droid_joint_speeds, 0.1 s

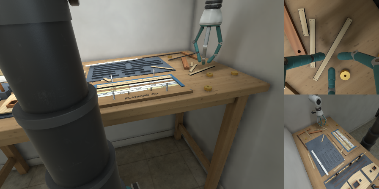R joints 36 93 -80 96 -93 46 -10, 286 -538 868, 0 1 -100, -97 -25 0, 28, tips 0 -21 199, 18 10 200, -17 10 199. Torso joints 529. Base. Camera -240 -78 1070, 84 -25 -49, -32 -95 -6

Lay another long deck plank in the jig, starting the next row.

[-0.02, -0.02, 0.00, -0.08, 0.06, -0.02, -0.09, 0.83, 0.000, 0.000, 0.000, 0.000, 0.000, 0.000, 0.000, 0.000, 0.000, 0.000, 0.000, 0.000, 0.00]
